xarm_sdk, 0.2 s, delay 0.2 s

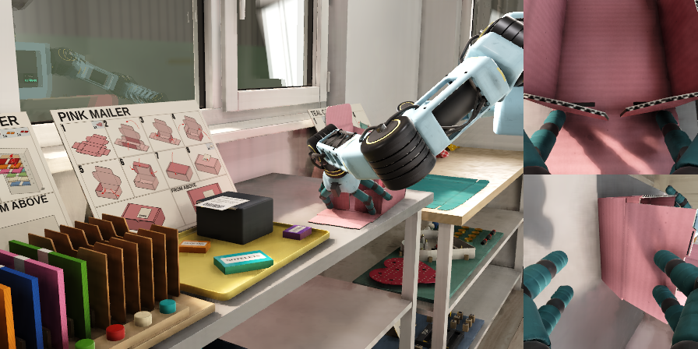R 447 -225 75, -8 82 -56, -5 56 83, 75, tips 19 -45 131, 19 46 131, -19 49 130, -19 -45 131. L 426 71 29, 5 -71 -71, -100 -7 0, 112, tips 18 85 120, 19 -83 122, -19 -53 132, -19 54 132. Base. Camera -120 1266 344, 55 -81 -19, -83 -56 0
right.set_servo_cartesian([447.2, -225.2, 75.4, 124.1, -0.2, -174.6])
right.set_gripper_position(572)
right.move_thumb(18.8, -45.5, 131.2)
right.move_index(18.6, 45.9, 131.3)
right.move_middle(-18.6, 49.2, 130.5)
right.move_ring(-18.6, -45.3, 131.1)
left.set_servo_cartesian([426.4, 70.7, 29.1, 179.8, -45.0, -85.8])
left.set_gripper_position(850)
left.move_thumb(18.5, 85.3, 120.0)
left.move_index(18.6, -82.7, 121.7)
left.move_middle(-18.6, -52.7, 131.6)
left.move_ring(-18.6, 53.7, 132.3)
base.move(0.0, 0.0, 0.0)

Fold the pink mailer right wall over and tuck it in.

right.set_servo_cartesian([442.1, -194.1, 76.9, 118.6, -0.5, -174.7])
right.set_gripper_position(570)
right.move_thumb(18.8, -45.7, 130.9)
right.move_index(18.6, 45.4, 131.4)
right.move_middle(-18.6, 46.5, 131.0)
right.move_ring(-18.6, -45.3, 130.8)
left.set_servo_cartesian([425.8, 68.9, 20.5, 179.9, -44.8, -86.0])
left.move_thumb(18.4, 83.6, 121.2)
left.move_index(18.6, -80.5, 123.6)
left.move_middle(-18.6, -47.9, 132.7)
left.move_ring(-18.6, 49.0, 133.3)
